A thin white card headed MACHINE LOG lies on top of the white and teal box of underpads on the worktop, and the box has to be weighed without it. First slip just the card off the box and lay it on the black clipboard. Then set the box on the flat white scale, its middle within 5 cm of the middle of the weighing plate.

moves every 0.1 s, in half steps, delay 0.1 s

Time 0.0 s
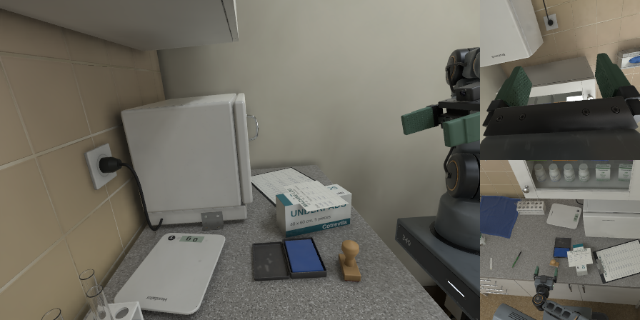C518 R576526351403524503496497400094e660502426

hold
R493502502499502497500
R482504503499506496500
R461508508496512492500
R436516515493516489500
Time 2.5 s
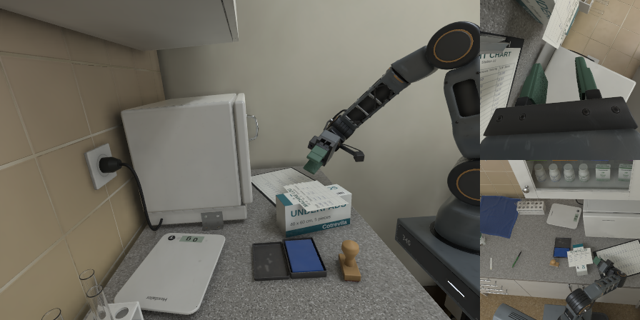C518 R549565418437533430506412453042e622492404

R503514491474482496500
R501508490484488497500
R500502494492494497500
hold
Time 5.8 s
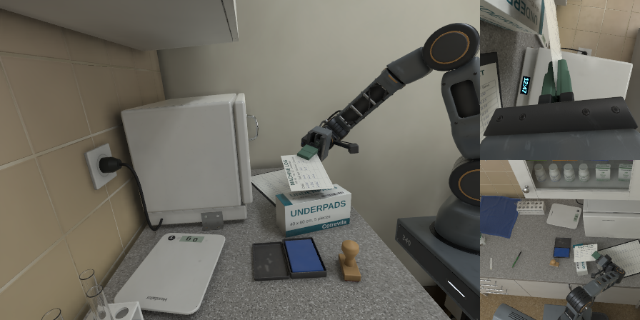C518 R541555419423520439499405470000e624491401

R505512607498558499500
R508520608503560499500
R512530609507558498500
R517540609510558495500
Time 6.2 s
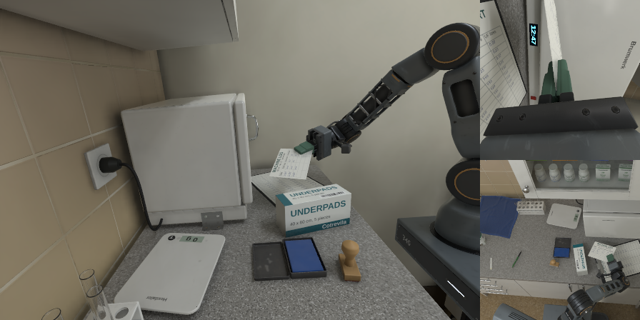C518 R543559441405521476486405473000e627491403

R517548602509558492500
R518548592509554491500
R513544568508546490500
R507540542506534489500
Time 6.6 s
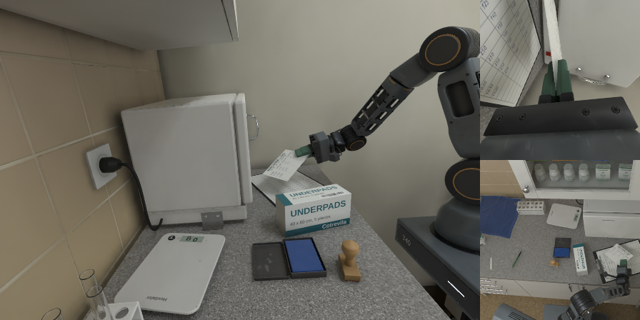C518 R547569460405527514470408475000e626492406

R501538517504520493500
R495538503
R492534497
R495526496500500500540
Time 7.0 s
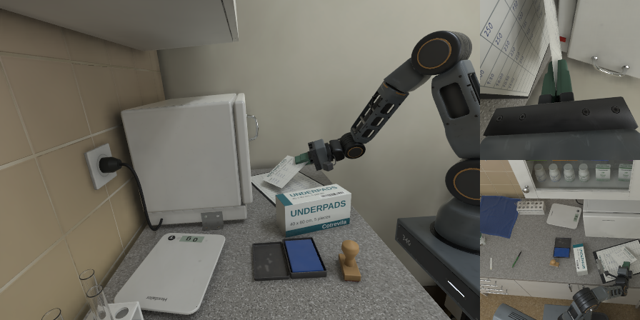C518 R546577462407530523465409476000e622494409

R499516497
R498510499
R498506499
hold
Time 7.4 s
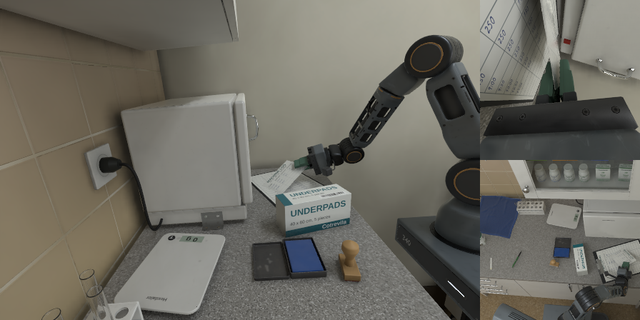C518 R546579462407530523465409476014e621495411

hold
hold
hold
hold
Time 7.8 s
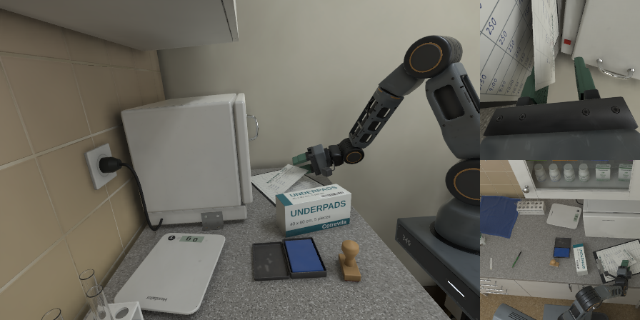C518 R546579462407530523465409476040e621495411

R502506501504500495500
R503514503509500486500
R512520508513500479500
R520520515516500478500
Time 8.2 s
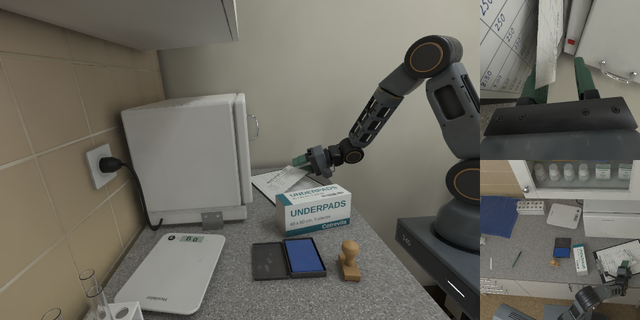C518 R547582463410537525457414471040e621494411

R533514521513500481500
R539504528509500486500
R541490528
R536480525501504498500
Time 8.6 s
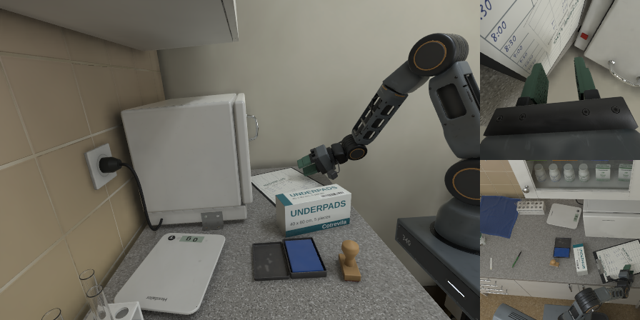C518 R554583468414544527449421466040e624493410

R524470510493516502500
R511464493484528503500
R500456468475538504500
R492452447468546506540
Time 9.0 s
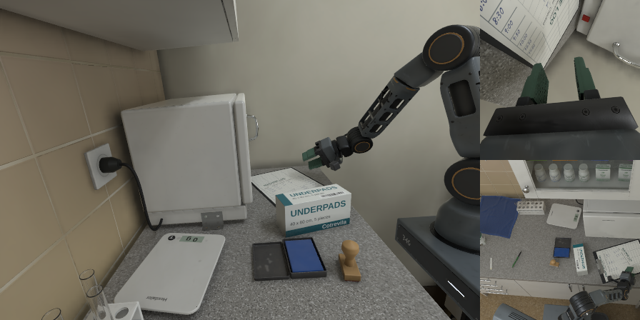C518 R557576467419546538446418484040e629490400

R487452424461546510540
R485456411456542511540
R485460405452536511540
R486464403452530511540
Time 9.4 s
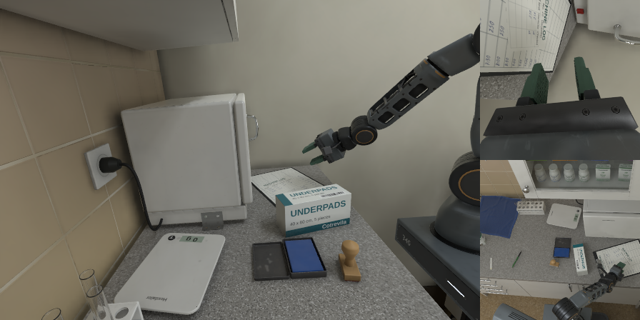C518 R555566449430553547453416526047e642487383

R491476425463518509540
R494488456477508505538
R494492473484506503500
R494492473484504503500
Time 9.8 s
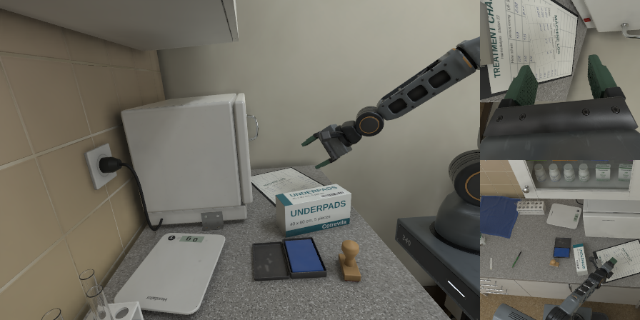C518 R553562438431559542461421548083e649488378

R495490471484502503500
R496492473486502504500
R496492473486502504500
R497492472482504503500
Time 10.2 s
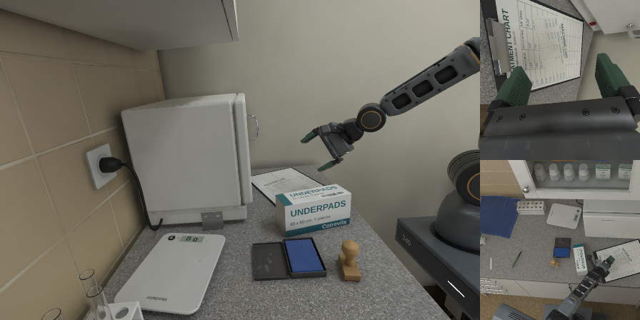C518 R553560432431562538465426557094e653488377

R495484446466506506500
R492480415451506509500
R494480399442506510500
R494488399439506507500
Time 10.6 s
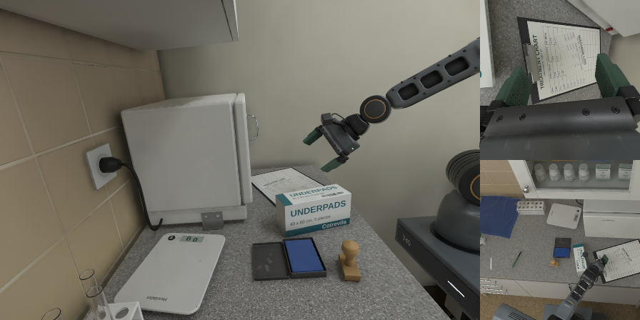C518 R552557417429567521472446579094e659490376

R493502401437504505500
R492514405438504503500
R491526419446504499500
R491536438455506496500
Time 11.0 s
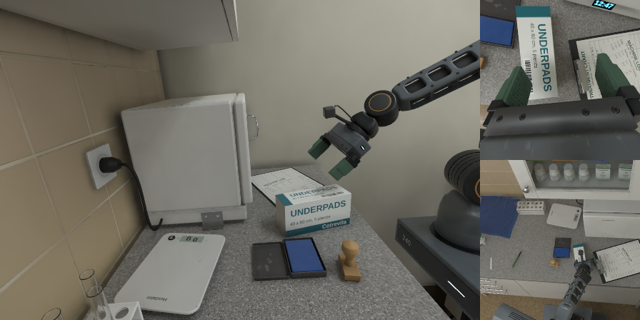C518 R550559397428569494477484596094e660490378

R492534461470506496500
R492528479480506497500
R496516492
hold
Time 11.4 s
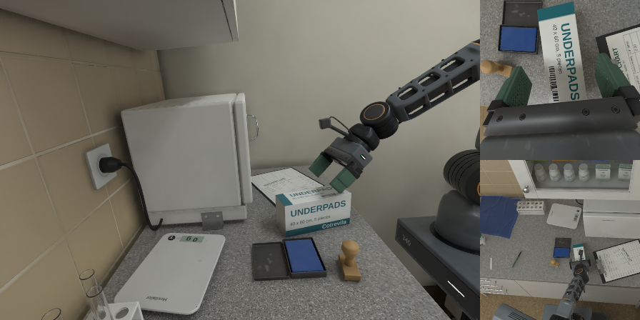C518 R548565392429569486481500598094e656489380

hold
hold
R490514499
R482528498500498500500
R473538498
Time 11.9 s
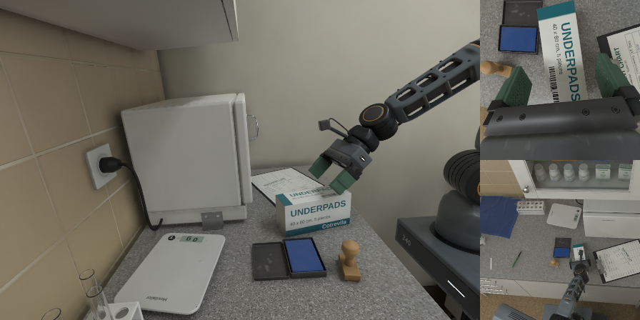C518 R547567391429569486480500598094e652488381

R473540498500498500466
R478536497
R484528497
R489520496
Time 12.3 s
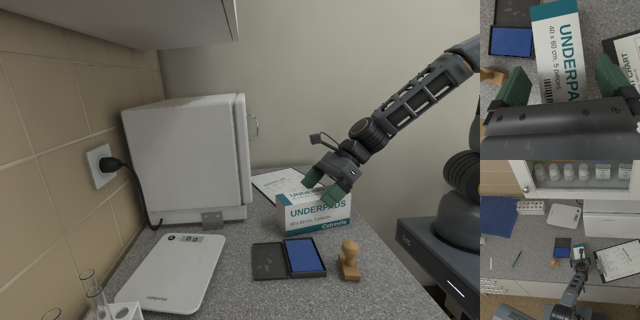C518 R542575391429569485479500598091e642487384

R492512497
hold
R500500500
R500498500
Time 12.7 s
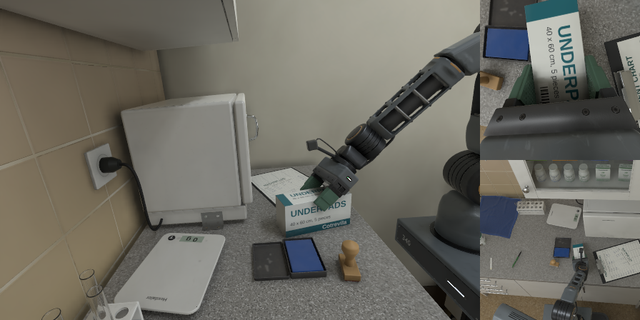C518 R541577391429569485479500598064e639487384

R500492500
R500482500500500500494
R500472500
R500466500
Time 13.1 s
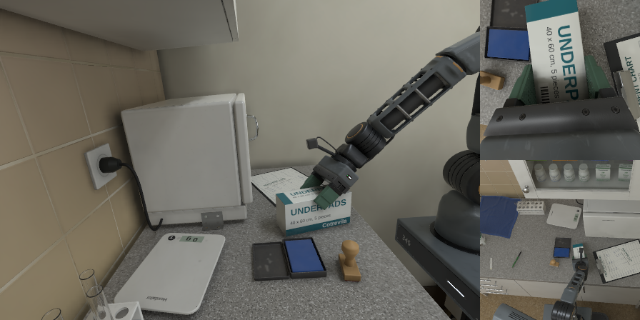C518 R541574391429569485479500598064e642487384

R502462501
R502470501
R500478500
hold
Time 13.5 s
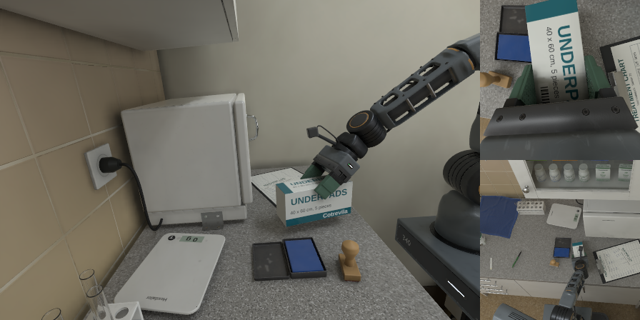C518 R541568391429569485479500598064e646487383

R500496500
hold
hold
R487494496
R470490488
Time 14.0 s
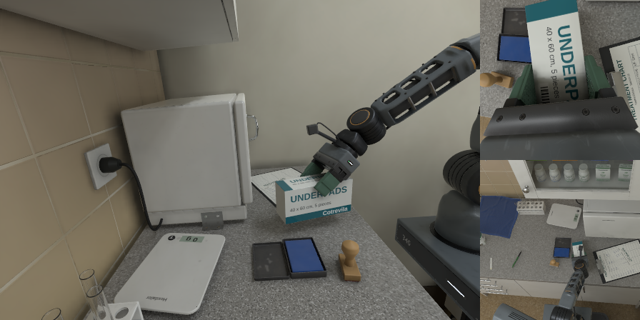C518 R541567391429569485479500598064e646487383

R445482475
R423478464
R401476455
R394478452498502499500
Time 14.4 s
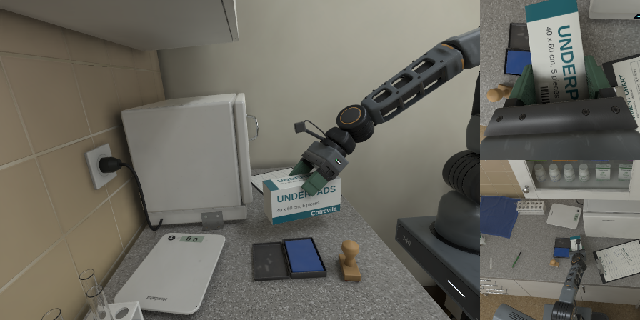C518 R527563385429569485479499598064e634487385

R391482449
R389486446499502502500
R387488446499504502500
R389490446499506502500
